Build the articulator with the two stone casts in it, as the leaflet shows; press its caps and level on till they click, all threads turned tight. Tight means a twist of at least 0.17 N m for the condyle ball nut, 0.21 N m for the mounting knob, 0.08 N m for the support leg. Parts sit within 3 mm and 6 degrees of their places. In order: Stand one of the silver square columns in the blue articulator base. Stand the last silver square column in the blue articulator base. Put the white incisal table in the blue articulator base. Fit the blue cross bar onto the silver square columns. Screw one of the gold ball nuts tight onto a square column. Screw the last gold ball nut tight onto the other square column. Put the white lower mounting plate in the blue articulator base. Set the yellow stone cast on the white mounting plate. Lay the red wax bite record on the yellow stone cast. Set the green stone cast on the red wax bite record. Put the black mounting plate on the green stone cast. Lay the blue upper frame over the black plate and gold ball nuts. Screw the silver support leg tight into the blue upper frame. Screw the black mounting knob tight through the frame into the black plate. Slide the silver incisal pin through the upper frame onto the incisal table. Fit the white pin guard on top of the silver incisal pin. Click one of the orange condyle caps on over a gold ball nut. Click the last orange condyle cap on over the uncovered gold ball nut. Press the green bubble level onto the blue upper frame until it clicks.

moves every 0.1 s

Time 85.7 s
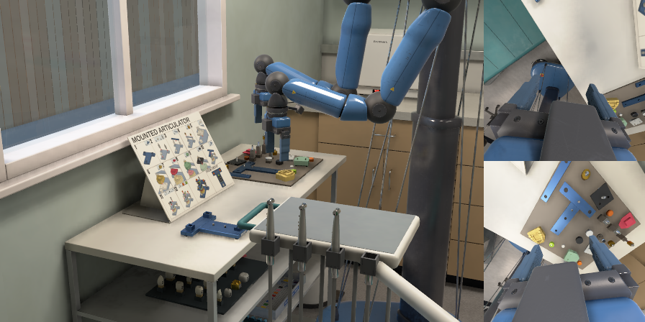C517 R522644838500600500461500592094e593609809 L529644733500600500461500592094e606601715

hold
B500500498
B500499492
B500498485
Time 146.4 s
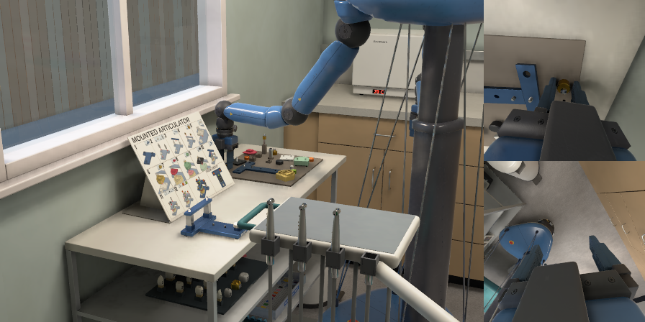C517 R695674913500600500582500557094e681639838 L484689846500600500416500555026e549622799

hold
hold
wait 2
L501491499
L501481498500499500500
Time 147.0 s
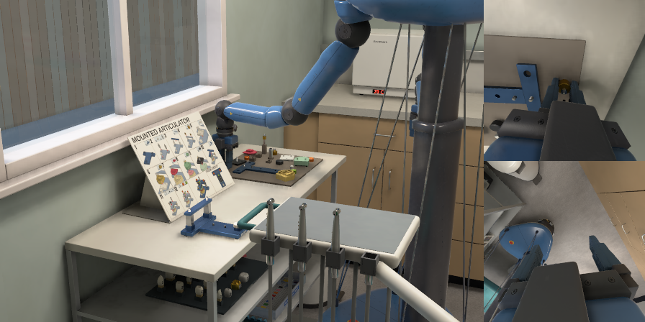C517 R695674913500600500582500557094e681639838 L484688846500600500416500555024e549622799

L504472490501496501500
L510468480502492503500
L516473468503487505500
L520482457504483506500
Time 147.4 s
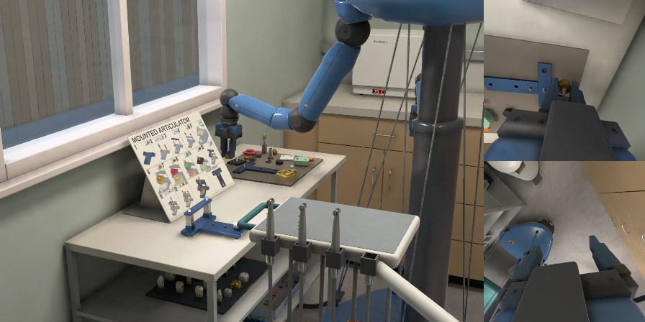C517 R695674913500600500582500557094e681639838 L488675838495600503410494544024e557629791

L520490452504480506500
L518495450504479505500
L514496448504479504500
L511496447503479504500
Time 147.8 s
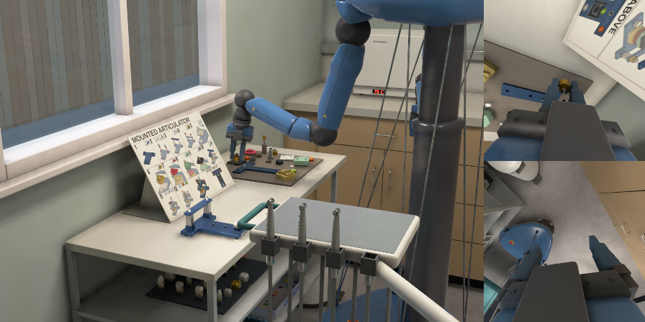C517 R695674913500600500582500557094e681639838 L496671815485599507402484514024e573637777

L507496446503478503500
L504495445503477503500
L502495445502478502500
L499495445501478501500
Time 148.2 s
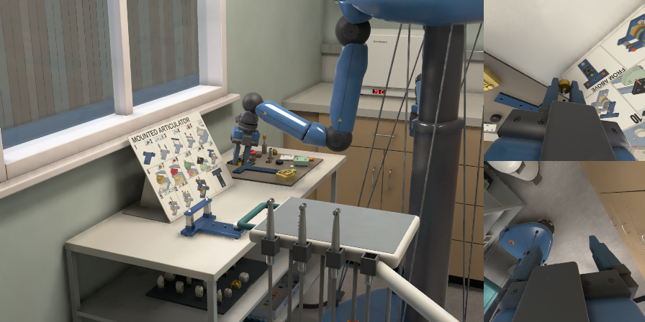C517 R695674913500600500582500557094e682639838 L498669791478597506404480480024e584639770

L497495445501477501500
L495496445501478501500
L493496444501478500500
L491495444501478500500
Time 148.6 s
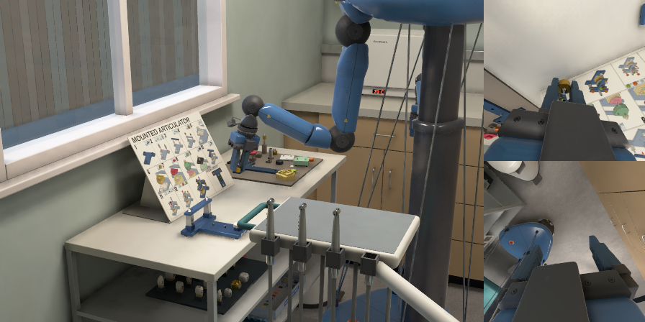C517 R695674913500600500582500557094e682639838 L496667767476597501417480449024e585639768

L489495445501478499500
L487495446502478499500
L485496447502479498500
L483496447502479497500
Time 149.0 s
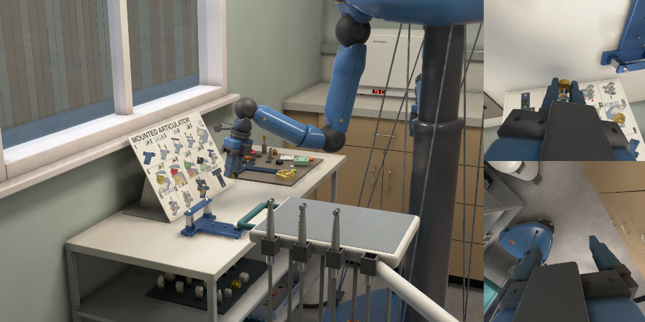C517 R695674913500600500582500557094e682639838 L491665743479598497437484424024e575637764

L481495448502479497500
L480495449502480497500
L478495450502480496500
L476495451503480496500
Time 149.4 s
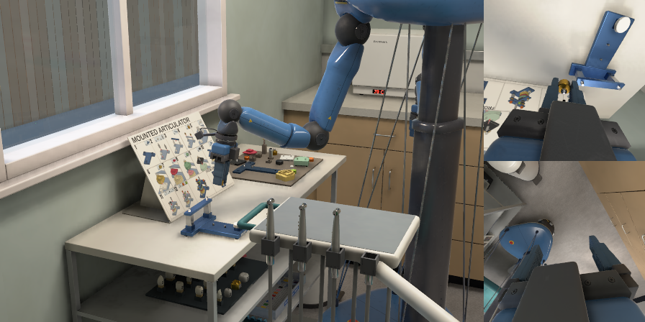C517 R695674913500600500582500557094e681639838 L482663721486599495464490407024e559632754

L474495452503481496500
L473495453503481496500
L474495457503482495500
L475495461502484495500
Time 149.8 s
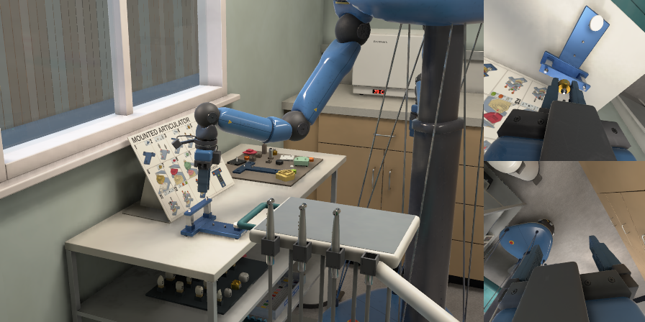C517 R695674913500600500582500557094e681639838 L470661700494600498491498400024e542619740

L478496468502487496500
L482497476501490497500
L489497485500494499500
L494498492500497500500
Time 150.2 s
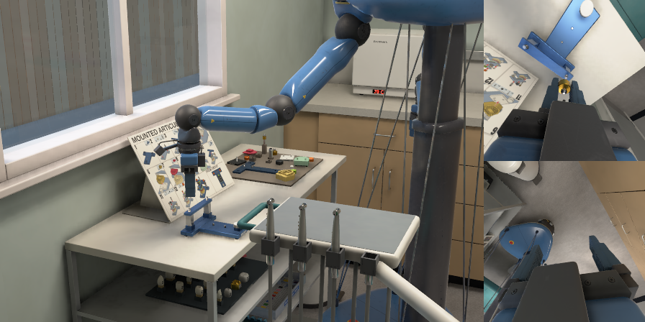C517 R695674913500600500582500557094e682639838 L463660690500600500506500400024e531605731

L497499496500498500500
hold
hold
L500500500
hold
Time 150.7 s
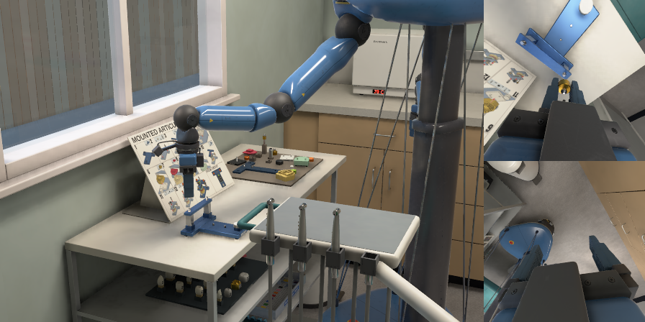C517 R695674913500600500582500557094e681639838 L462660688500600500509500400024e530603730

hold
L500504500500501500500
L500510501500502500500
L500514501500502500500
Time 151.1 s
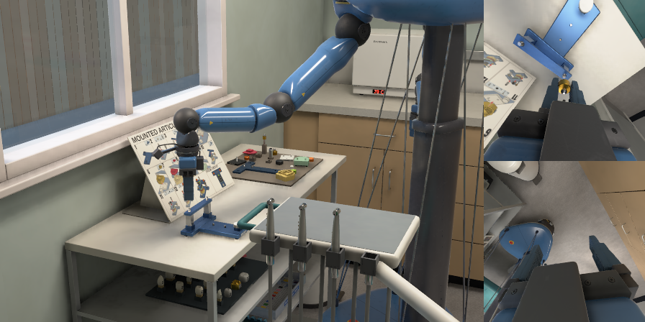C517 R695674913500600500582500557094e681639838 L462663688500600500507500400024e530603730

L501516500
L500513500
L500508500
L500505500
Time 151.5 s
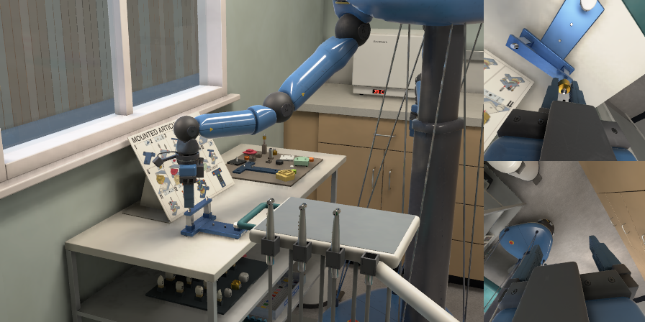C517 R695674913500600500582500557094e681639838 L462668688500600500506500400024e530603730

L500504500
L500504500
L500504500
L500504500
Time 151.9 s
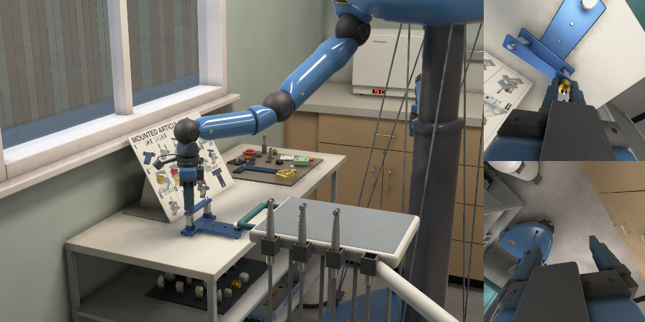C517 R695674913500600500582500557094e681639838 L462670688500600500506500400024e530602730

L500504500
L501503500
hold
hold
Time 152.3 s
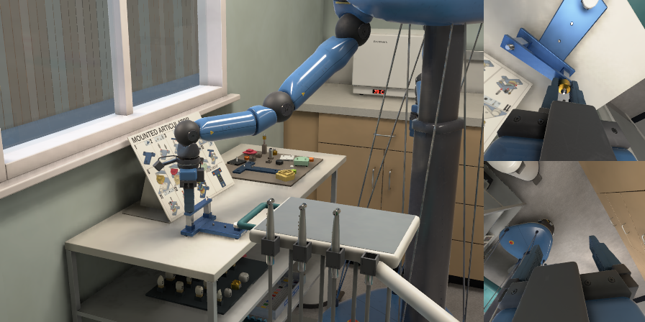C517 R695674913500600500582500557094e681638838 L462671688499600500506500400024e530603730

L500501500500522499500
L500500500500544499500
L500500500500551500500
L500500500500552500500
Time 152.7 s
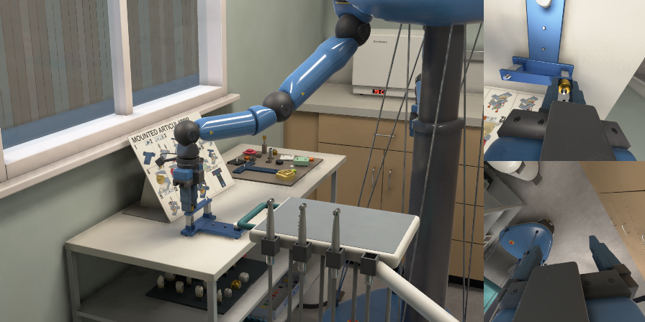C517 R695674913500600500582500557094e681639838 L462671688500600500446500416024e530602730

L500500500500552500500
L500500500500551500500
L500500500500551500500
L500500500500552500500
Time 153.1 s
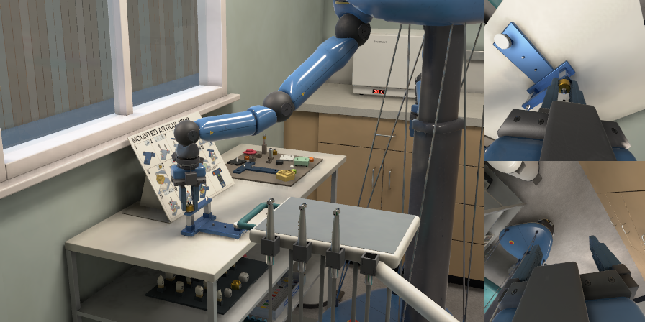C517 R695674913500600500582500557094e681639838 L462671688500600500402500480024e530602730

L500500500500552500500
L500500500500552500500
L500500500500551500500
L500500500500551500500
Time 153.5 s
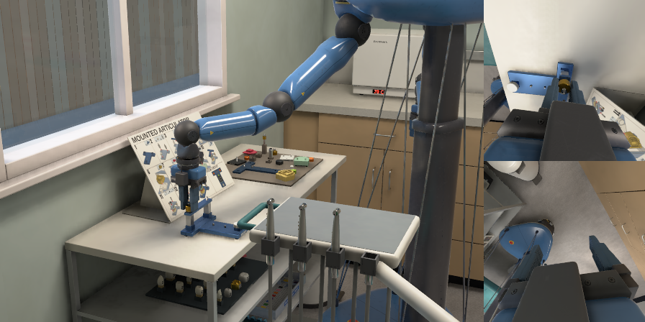C517 R695674913500600500582500557094e681639838 L462671688500600500417500556024e530602730

L500500500500552500500
L500500500500552500500
L500500500500551500500
L500500500500551500500
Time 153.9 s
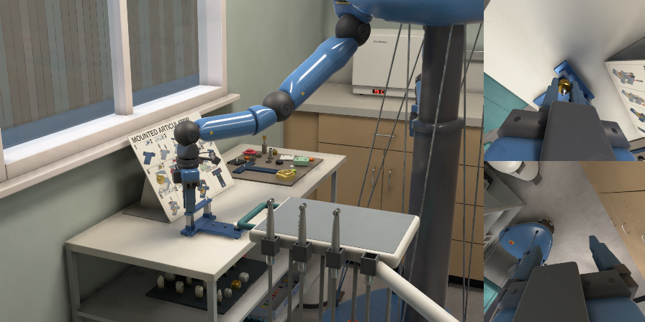C517 R695674913500600500582500557094e681639838 L462671688500600500473500596024e530602730

L500500500500552500500
L500500500500552500500
L500500500500551500500
L500500500500551500500
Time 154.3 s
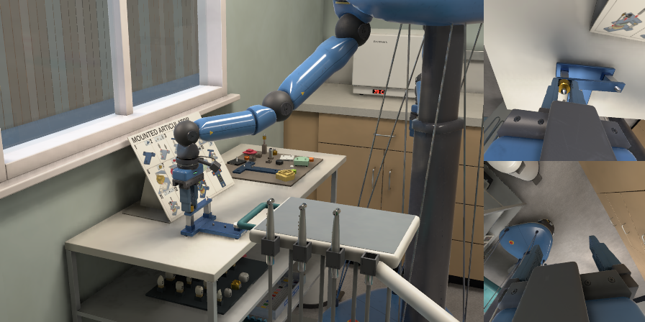C517 R695674913500600500582500557094e681639838 L462671688500600500550500587024e529602730

L500500500500552500500
L500500500500552500500
L500500500500551500500
L500500500500551500500
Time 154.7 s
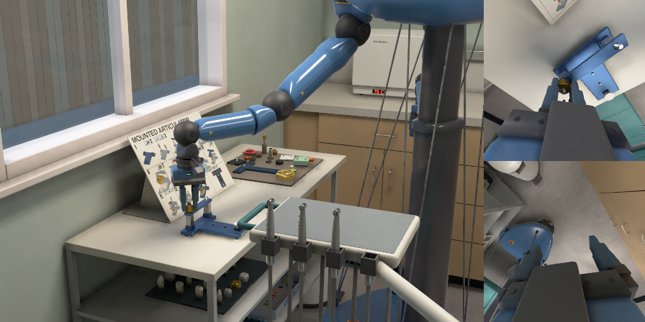C517 R695674913500600500582500557094e681639838 L462671688500600500599500515024e529602730

L500500500500552500500
L500500500500552500500
L500500500500551500500
L500500500501548500510
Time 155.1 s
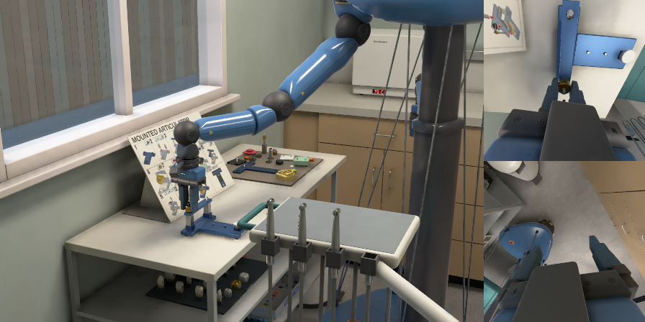C517 R695674913500600500582500557094e681639838 L462671688500600500585499448024e529602730

L500500500501530500509
hold
hold
hold
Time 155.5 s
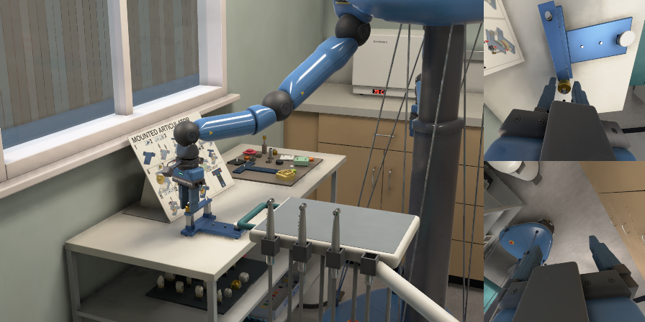C517 R695674913500600500582500557094e681639838 L462672688500600500569500427033e529602730

hold
L500500500500497500500
L500500500500479500500
L500500500500459500500
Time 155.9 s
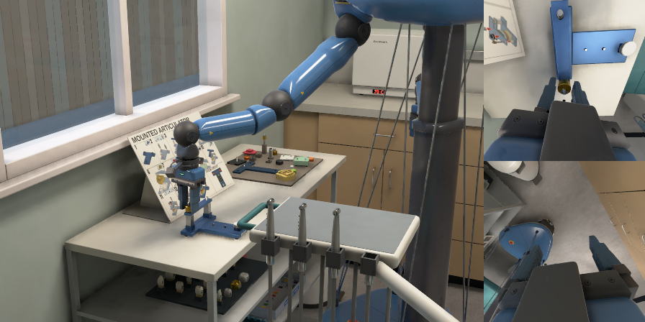C517 R695674913500600500582500557094e681639838 L462672688500600500584500445033e529602730

L500499500500450500500
L500499500499449500500
L500500500499449500500
L501500500500450500500
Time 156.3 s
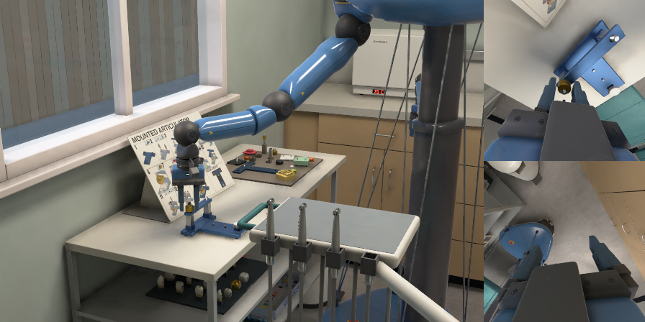C517 R695674913500600500582500557094e681639838 L462672688500600500598500520033e529602730

L501500500500450500500
L500500500500449500500
L500499500500449500500
L500499500500449500500
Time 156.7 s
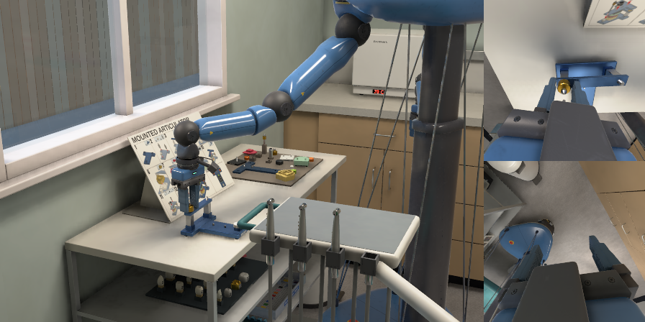C517 R695674913500600500582500557094e681639838 L462671688500600500555500584033e529602730

L500500500500450500500
L500500500500450500500
L500499500500449500500
L500499500500449500500
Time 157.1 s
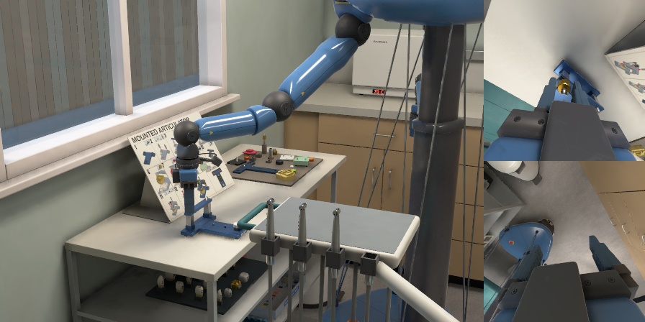C517 R695674913500600500582500557094e681639838 L462671688500600500489500599033e529602730

L500500500500450500500
L500500500500449500500
L500500500500449500500
L500500500500450500500
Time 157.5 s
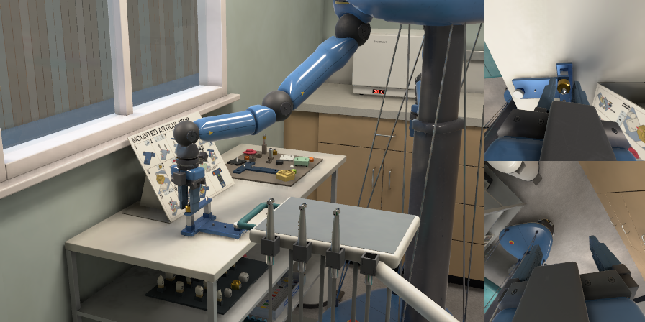C517 R695674913500600500582500557094e681639838 L462672688500600500416500555033e529602730

L500499500500449500500
L500499500500449500500
L501500500500450500500
L501500500500449500500
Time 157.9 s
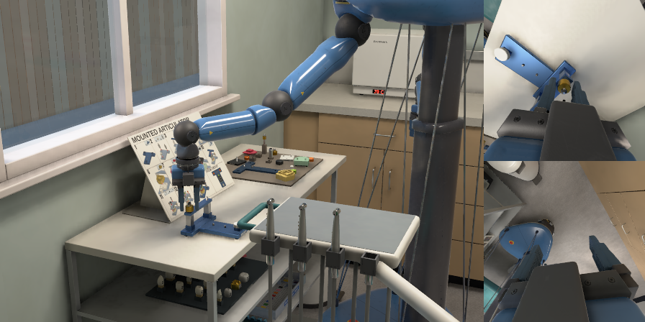C517 R695674913500600500582500557094e681639838 L462671688500600500401500490033e529602730

L500500500500449500500
L500499500500453500500
L500499500500471500500
hold
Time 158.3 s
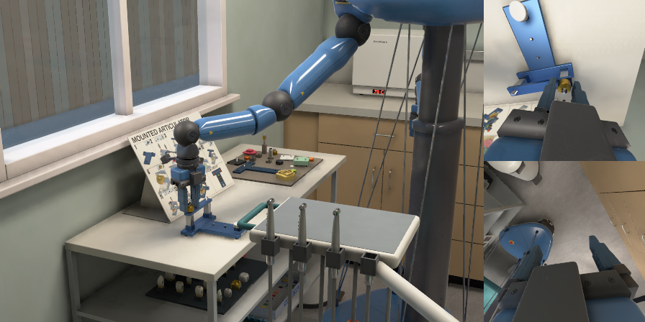C517 R695674913500600500582500557094e681639838 L462671688500600500427501431033e529602730

hold
L500500500500500500467
hold
hold
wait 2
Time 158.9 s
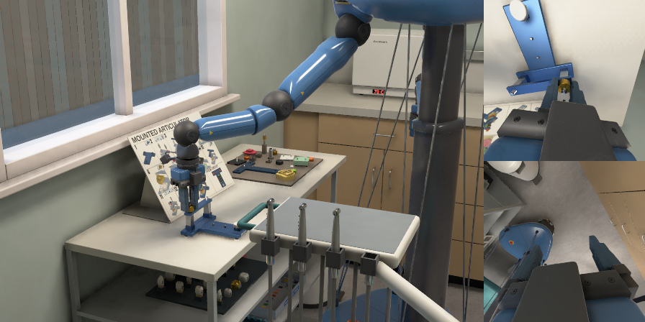C517 R695674913500600500582500557094e681639838 L462671688500600500428501431025e529602730

hold
hold
hold
L500500500500522500500
L500500500500544501500
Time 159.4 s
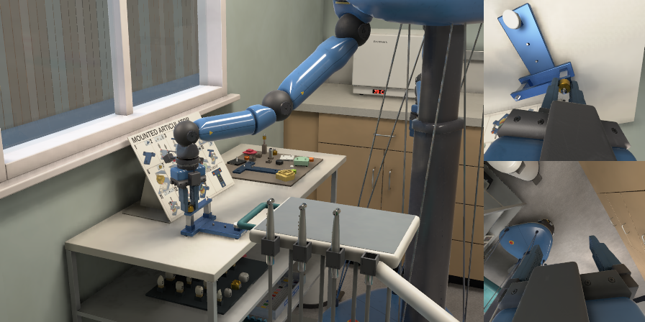C517 R695674913500600500582500557094e681639838 L462671688500600500413501450024e529602730

L500500500500550501500
L500500500500550500500
L500500500500551500500
L500500500500551500500
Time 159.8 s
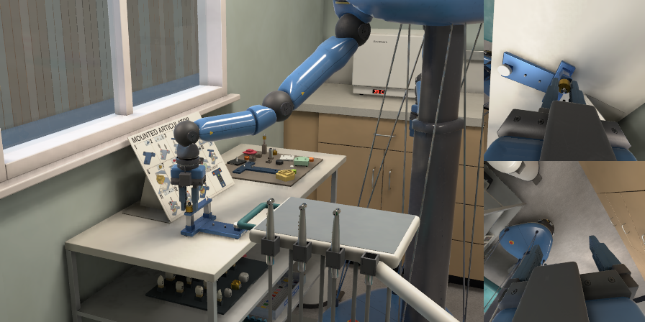C517 R695674913500600500582500557094e681639838 L462671688500600500401500516024e529602730

L500500500500551500500
L500500500500551500500
L500500500500551500500
L500500500500550500500
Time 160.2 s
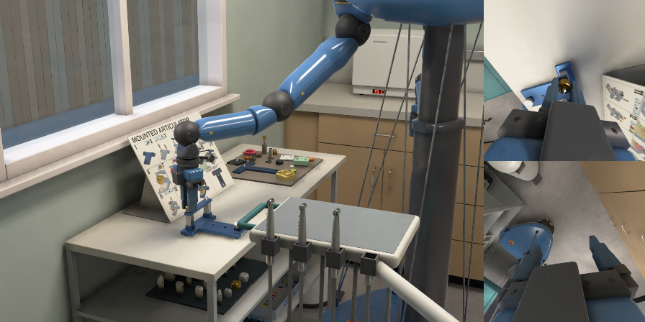C517 R695674913500600500582500557094e681639838 L462672688500600500450500587024e529602730

L500500500501550500500
L500500500501551500500
L500500500500551500500
L500500500500551500500
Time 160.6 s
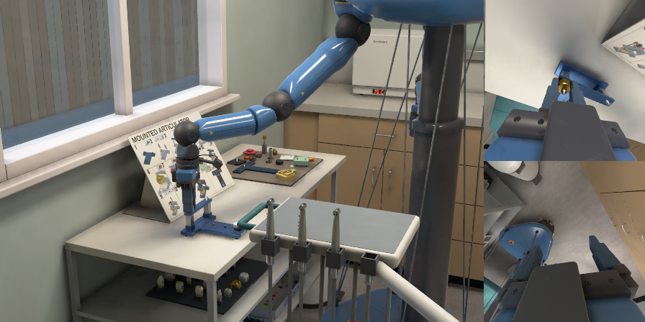C517 R695674913500600500582500557094e681639838 L462672688500600500526500597024e529602730

L500500500500551500500
L500500500500550500500
L500500500500550500500
L500500500500551500500
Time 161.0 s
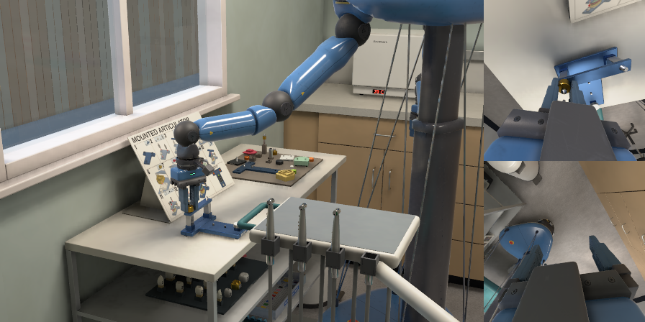C517 R695674913500600500582500557094e681639838 L462672688500600500586500550024e529602730

L500500500500551500500
L500500500500551500500
L500500500500551500500
L500500500500550500500
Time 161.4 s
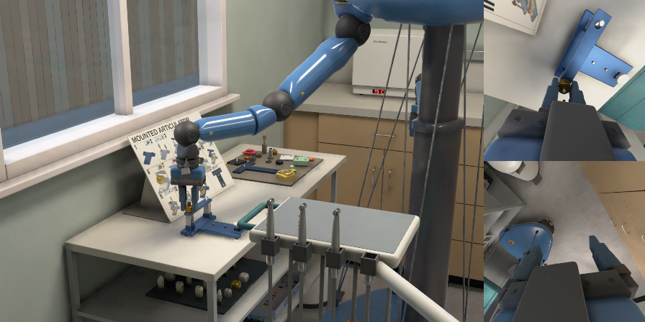C517 R695674913500600500582500557094e681639838 L462672688500600500599500484024e529602730

L500500500500550500500
L501500500500547500510
L501500500500529500509
L500500500500510500500
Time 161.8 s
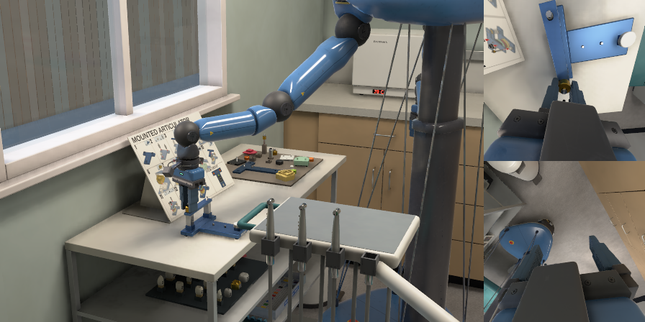C517 R695674913500600500582500557094e681639838 L462672688500600500569500428024e530602730

hold
hold
L500500500
L500500500500496500500
